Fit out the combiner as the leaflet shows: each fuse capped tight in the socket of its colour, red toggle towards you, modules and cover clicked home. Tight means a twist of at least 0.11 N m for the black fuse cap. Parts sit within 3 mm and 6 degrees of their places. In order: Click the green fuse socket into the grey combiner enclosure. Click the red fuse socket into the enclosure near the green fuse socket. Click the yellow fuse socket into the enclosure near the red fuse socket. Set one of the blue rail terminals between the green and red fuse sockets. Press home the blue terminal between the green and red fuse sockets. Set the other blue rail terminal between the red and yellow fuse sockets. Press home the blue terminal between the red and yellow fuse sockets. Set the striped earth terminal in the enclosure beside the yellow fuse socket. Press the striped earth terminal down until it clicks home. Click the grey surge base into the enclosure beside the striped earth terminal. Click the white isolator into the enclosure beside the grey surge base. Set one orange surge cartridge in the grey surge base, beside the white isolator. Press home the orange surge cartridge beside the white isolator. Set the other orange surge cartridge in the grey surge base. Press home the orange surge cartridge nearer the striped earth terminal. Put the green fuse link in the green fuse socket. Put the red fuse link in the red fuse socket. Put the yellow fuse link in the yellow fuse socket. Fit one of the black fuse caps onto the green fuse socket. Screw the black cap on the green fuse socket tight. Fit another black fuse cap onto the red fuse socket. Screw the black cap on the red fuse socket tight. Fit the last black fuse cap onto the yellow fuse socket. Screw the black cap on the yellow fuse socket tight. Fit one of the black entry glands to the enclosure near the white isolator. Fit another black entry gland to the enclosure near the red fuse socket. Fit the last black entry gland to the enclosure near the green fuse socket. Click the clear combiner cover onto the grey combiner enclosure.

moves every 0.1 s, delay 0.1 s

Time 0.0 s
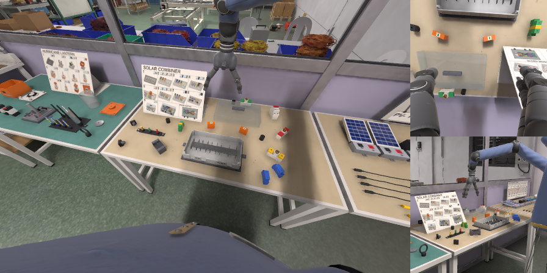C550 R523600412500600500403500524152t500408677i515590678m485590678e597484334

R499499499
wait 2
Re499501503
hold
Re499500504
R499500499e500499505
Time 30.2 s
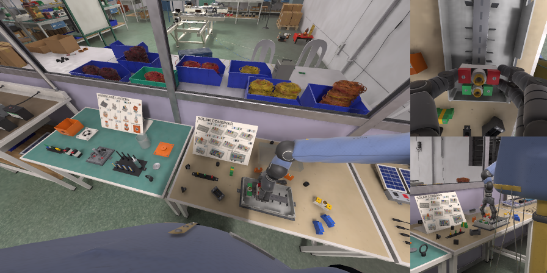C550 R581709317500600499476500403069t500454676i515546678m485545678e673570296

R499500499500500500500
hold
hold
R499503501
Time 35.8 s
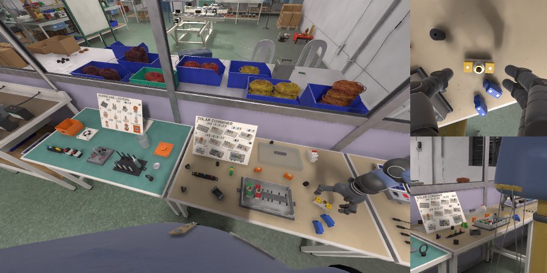C550 R672705302500600500575500434100t500438677i515560678m485560678e697560214

hold
hold
R499505499e500500506
R500512499500499500500t500506500i500496500m500496500e500501509
R501519499m500495500e500504511
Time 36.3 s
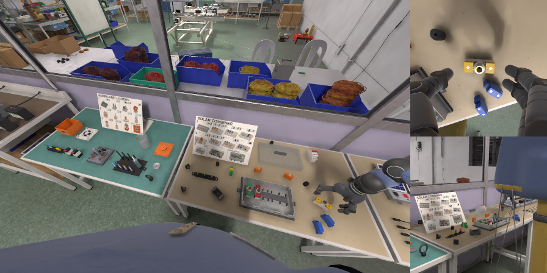C550 R672707302500600500575500434100t500439677i515560678m485560678e697560217

R500524499i500495500e500506512
R499521499t500501500i500498500m500498500
R499514499t500510499i500491500m500492500
R499506499t500498500i500499500m500498500
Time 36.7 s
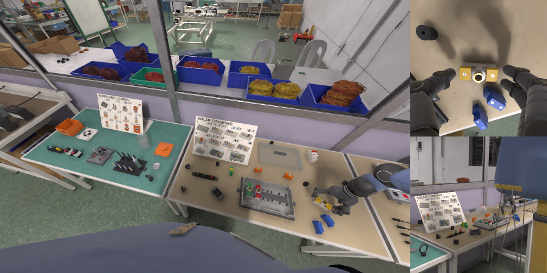C550 R673717302500600499576500435090t500444677i515556678m485556678e697562221

R499501499501499500500t500509499i500491499m500490499
Rt500496500i500503500m500502500
R499498499t500504500i500496500m500496500
Rt500505500i500490500m500495500
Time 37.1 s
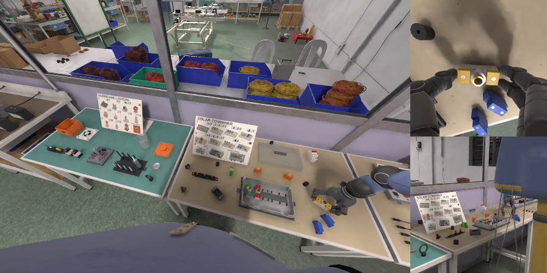C550 R673718302500600500577500436080t500448676i515551678m485550678e697562221

Ri500494500m500494500
Rt500509499i500495499m500493499
Rt500521496i500487498m500486498
Rt500533492i500476496m500476496
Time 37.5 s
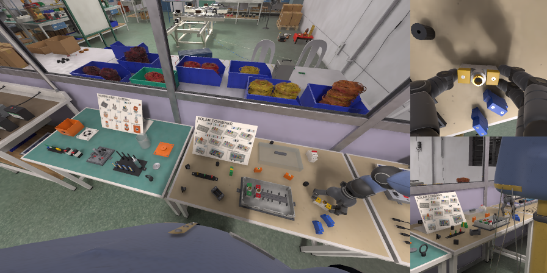C550 R673718302500600500577500436071t500453676i515547678m485546678e697562221

Rt500534491i500474495m500474495
Rt500536490i500470494m500471494
Rm500471494
hold
Ri500471494
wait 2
R499491500
R498482500
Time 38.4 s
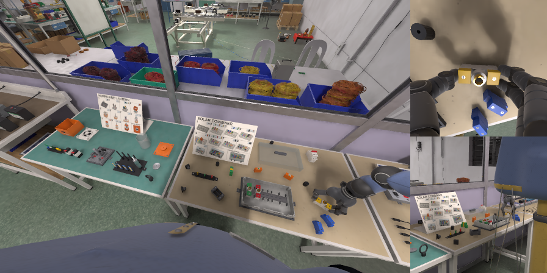C550 R673717302500600500577500436069t500454676i515546678m485546678e697562220

R492470500
R483462501499502500500
R466468505499509500500
R450481508500516500500e500497520
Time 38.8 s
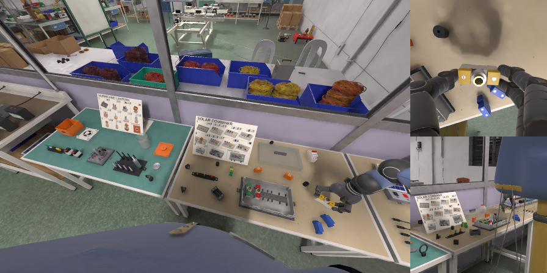C550 R665704304500600500572500431069t500454676i515546678m485546678e697560217

R441491511500523500500
R439497511499527500500
R439500509499529500500
R441499509500530500500e495507544
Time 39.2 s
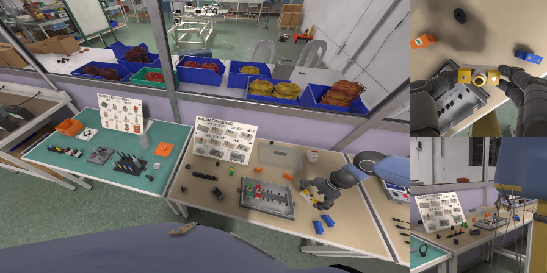C550 R640702308501600500540500409069t500454676i515546678m485546678e697561234

R442498509500531501500e492507546
R442498509500530501500e490509547
R440500509500528500500e487512552
R440501510500525500500e483514555
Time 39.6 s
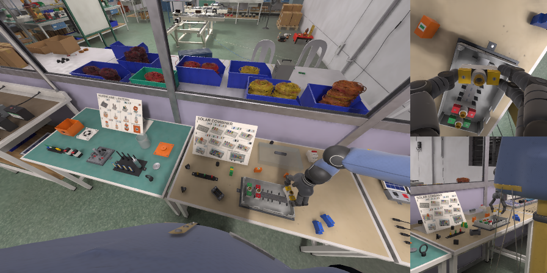C550 R614703312501600500496500400069t500454676i515546678m485546678e692565257

R446506509500518501500e480514551
R455512507500511501500e481516542
R471514503500506500500e487516526
R487513501500502500500
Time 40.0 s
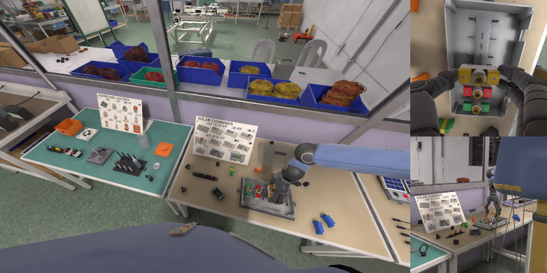C550 R595707315501600500477500403069t500454676i515546678m485546678e684572277

R496508499
R499502499
hold
hold
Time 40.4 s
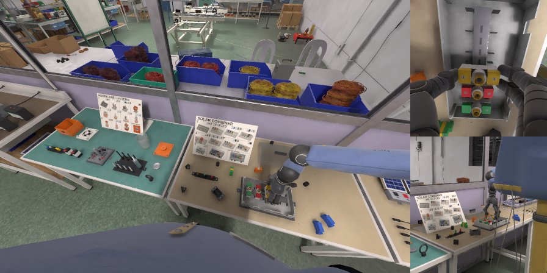C550 R594710315500600500477500403069t500454676i515546678m485546678e683574278

R499503500
R499508500500500501500
R499511499
R500512499
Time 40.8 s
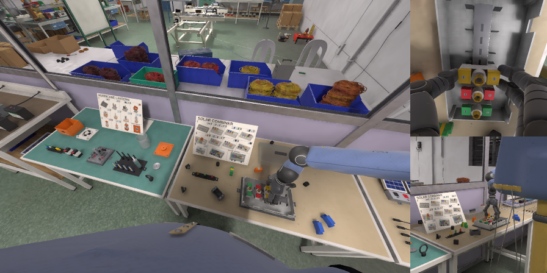C550 R594713315499600500477500403069t500454676i515546678m485546678e683576278

R499510500
R499508499
R499509499
R499511499
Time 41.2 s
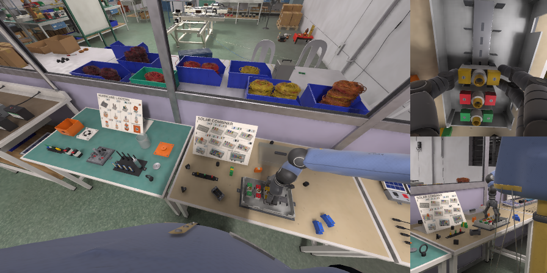C550 R594716316499600500477500403069t500455676i515546678m485546677e683578278

hold
hold
R499511499
hold
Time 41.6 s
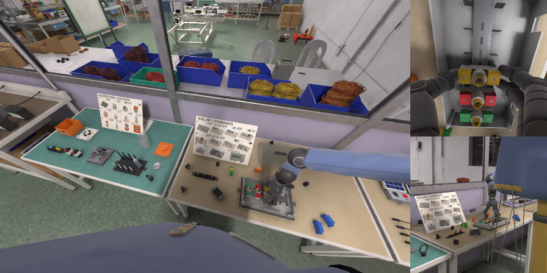C550 R595717316499600500477499403069t500455676i515546677m485546677e683578279

R499510499
R499511499
hold
hold
R499505499t500518497i500485499m500485499
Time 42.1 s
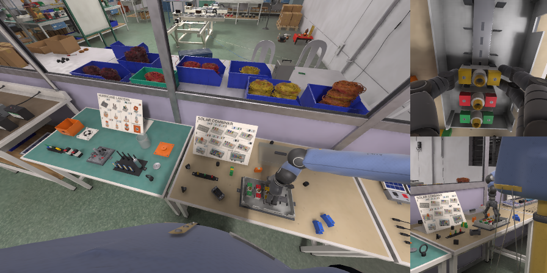C550 R595717316499600500477500403069t500455675i515547677m485546677e683578279

R499499500t500499500i500499500m500499500
R498499500t500499500i500501500m500501500
Rt500497500i500502500m500502500
Rt500497500i500503500m500503500
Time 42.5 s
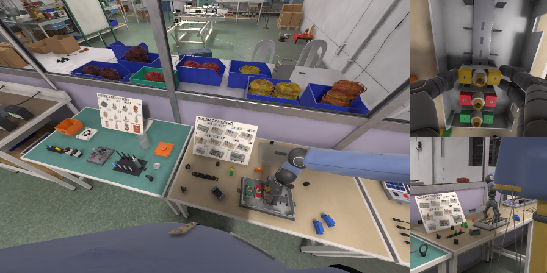C550 R594716315499600500477499403074t500453676i515549678m485549678e682578278

Rt500492500i500506500m500506500
R499498499
Rt500495500i500502500m500503500
R499497499t500498501
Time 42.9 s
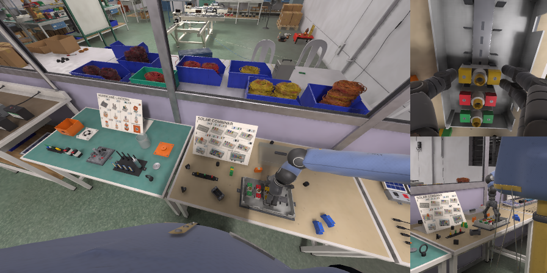C550 R594716315499600500477500403086t500446676i515554678m485554678e682578278

R499492500e502493499
R500484499t500505501i500495501m500495501
R503470496i500489500m500489500
R510461491t500505500i500495500m500495500
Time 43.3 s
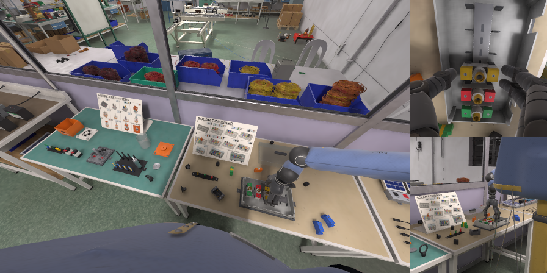C550 R595709314499600500477500403079t500448677i515550678m485550678e684573276

R525469479t500505500i500495500m500495500
R540483468499498500500t500505500i500497500m500497500e524484437
R548494462499497500500t500501500i500499500m500499500e524486426
R548500462500497500500t500506499i500494499m500494499e518490424
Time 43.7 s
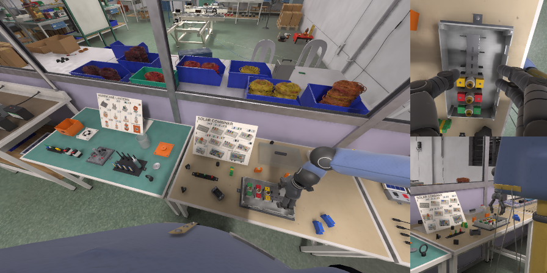C550 R611701303499600500479500402069t500453677i515545678m485545678e693566251

R548503462500497499500t500502500i500498500m500498500e515492422
R548502462500497499500t500507499i500495500m500495500e509492422
R548502462500497499500t500499501i500501501m500501501e504492423
R547502463500498499500t500499500e500493425
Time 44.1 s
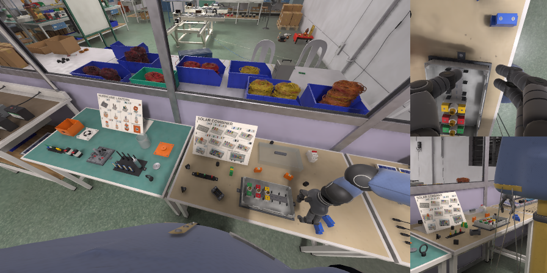C550 R633702287500600500484500401061t500458676i515541678m485541678e697562218

R543502465500498499500i500502500e497493433
R538501470t500499500m500501500
R527500480500499500500
R516500487
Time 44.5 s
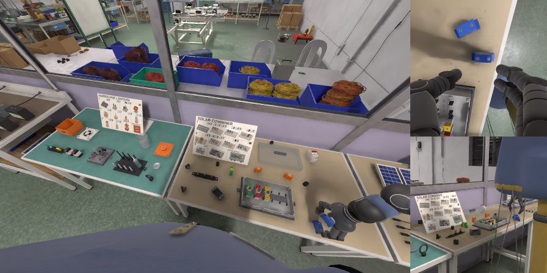C550 R650703275499600500486500401065t500455677i515543678m485543678e695559195

R506499495
R500499499500500499500
hold
hold
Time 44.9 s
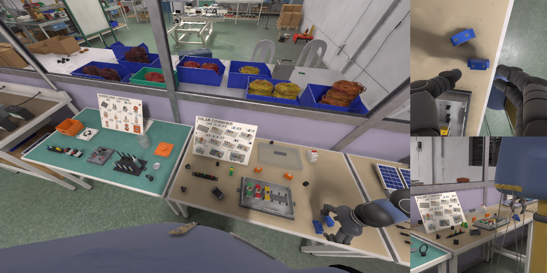C550 R652704273500600500486500401065t500455677i515543678m485543678e695559192

R500504499
R500512499500499500500t500504500i500496500m500496500
R500520500t500505500i500495500m500495500
R501525500501499500500t500505500m500495500
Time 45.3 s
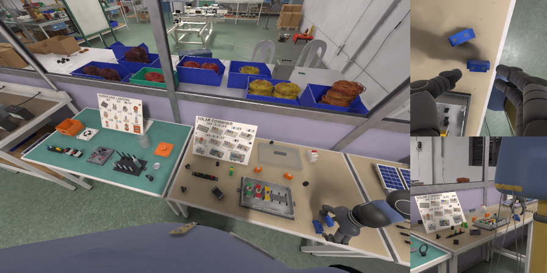C550 R652709273500600500487500401060t500458677i515541678m485541678e696560196

R501522500t500502500i500498500m500498500
R500514499t500505499i500496499m500496499
R499506499500500499500t500502500i500499500m500498500
Rt500505499i500496499m500496499
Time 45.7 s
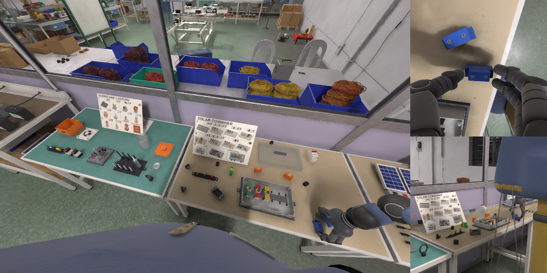C550 R652717273500600500488500401052t500462676i515537678m485537678e696562200

Rt500499500i500500501m500501500
Rt500503500i500497500m500496500
Rt500511501i500489501m500489501
Ri500488500m500489500
